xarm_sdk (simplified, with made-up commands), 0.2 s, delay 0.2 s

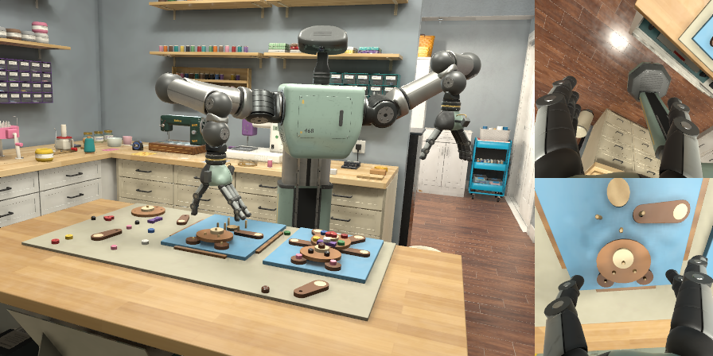R 471 -402 964, 1 1 -100, 49 87 1, 121, tips 0 -70 145, 23 94 137, 0 69 146, -23 98 133. L 372 350 1134, 0 0 -100, 0 -100 0, 126, tips 0 76 145, 23 -74 147, 0 -74 147, -23 -74 147. Base. Camera 1744 -443 1324, -97 14 -19, 14 99 4
right.set_servo_cartesian([470.9, -401.6, 963.9, 179.2, 0.1, 150.5])
right.set_gripper_position(819)
right.move_thumb(0.0, -69.9, 145.0)
right.move_index(23.0, 93.5, 136.7)
right.move_middle(0.0, 69.3, 146.4)
right.move_ring(-23.0, 98.4, 132.9)
left.set_servo_cartesian([372.1, 349.7, 1133.8, -179.9, 0.1, 0.0])
left.set_gripper_position(850)
left.move_thumb(0.0, 75.7, 144.9)
left.move_index(23.0, -74.0, 146.6)
left.move_middle(0.0, -74.0, 146.6)
left.move_ring(-23.0, -74.0, 146.6)
base.move(0.0, 0.0, 0.0)

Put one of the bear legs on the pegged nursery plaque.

right.set_servo_cartesian([470.9, -401.5, 977.1, 179.5, 0.0, 150.5])
right.set_gripper_position(814)
right.move_thumb(0.0, -69.7, 144.6)
right.move_index(23.0, 99.5, 131.7)
right.move_middle(0.0, 68.4, 146.3)
right.move_ring(-23.0, 101.6, 129.6)
left.set_servo_cartesian([372.7, 350.2, 1133.4, -179.9, 0.2, 0.0])
base.move(0.0, 0.1, 0.0)
